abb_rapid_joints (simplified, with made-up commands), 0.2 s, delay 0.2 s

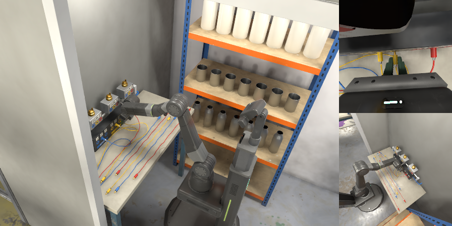R joints -2 34 73 -1 51 3, 678 -43 867, 37 0 -93, 0 -100 0, 12. Torso joints 265. Base. Camera -249 1150 2256, 33 -68 -66, -88 -47 4
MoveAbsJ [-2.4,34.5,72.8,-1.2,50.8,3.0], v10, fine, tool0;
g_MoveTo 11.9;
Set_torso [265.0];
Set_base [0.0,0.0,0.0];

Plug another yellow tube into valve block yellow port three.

MoveAbsJ [-2.3,36.4,70.2,-1.5,49.3,3.0], v60, fine, tool0;
g_MoveTo 0.1;
Set_base [-0.3,0.0,0.0];
